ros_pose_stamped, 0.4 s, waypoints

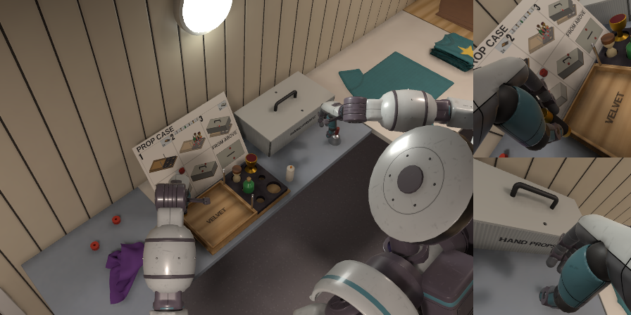R 649 -450 928, 4 -2 -100, 87 -50 5, 36, tips 21 30 154, 30 86 155, 6 87 155. L 736 197 960, 3 -2 -100, -80 59 -3, 15, tips 21 -40 153, 29 -76 154, 5 -75 154. Base. Camera -4 646 2230, 47 -44 -77, -68 -73 0
right_pose: {position: {x: 0.6491, y: -0.4499, z: 0.9282}, orientation: {x: 0.865, y: 0.501, z: 0.013, w: 0.019}}
right_gripper: {position: 0.0360}
right_thumb: {thumb_x: 0.0214, thumb_y: 0.0300, thumb_z: 0.1536}
right_index: {index_x: 0.0302, index_y: 0.0863, index_z: 0.1546}
right_middle: {middle_x: 0.0056, middle_y: 0.0866, middle_z: 0.1549}
left_pose: {position: {x: 0.7357, y: 0.1972, z: 0.9600}, orientation: {x: -0.451, y: 0.892, z: -0.013, w: 0.010}}
left_gripper: {position: 0.0147}
left_thumb: {thumb_x: 0.0215, thumb_y: -0.0402, thumb_z: 0.1529}
left_index: {index_x: 0.0295, index_y: -0.0759, index_z: 0.1541}
left_middle: {middle_x: 0.0052, middle_y: -0.0746, middle_z: 0.1540}
base: {forward: 0.0000, left: 0.0000, turn_left: 0.000}

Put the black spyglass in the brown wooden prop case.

right_pose: {position: {x: 0.6392, y: -0.5281, z: 0.9302}, orientation: {x: 0.875, y: 0.483, z: 0.013, w: 0.019}}
right_gripper: {position: 0.0356}
right_thumb: {thumb_x: 0.0215, thumb_y: 0.0299, thumb_z: 0.1536}
right_index: {index_x: 0.0302, index_y: 0.0862, index_z: 0.1549}
right_middle: {middle_x: 0.0057, middle_y: 0.0866, middle_z: 0.1548}
left_pose: {position: {x: 0.7256, y: 0.0836, z: 0.9700}, orientation: {x: -0.360, y: 0.933, z: -0.014, w: 0.006}}
left_gripper: {position: 0.0004}
left_thumb: {thumb_x: 0.0224, thumb_y: -0.0494, thumb_z: 0.1506}
left_index: {index_x: 0.0301, index_y: -0.0714, index_z: 0.1529}
left_middle: {middle_x: 0.0064, middle_y: -0.0717, middle_z: 0.1533}
base: {forward: 0.0003, left: -0.0003, turn_left: 0.000}
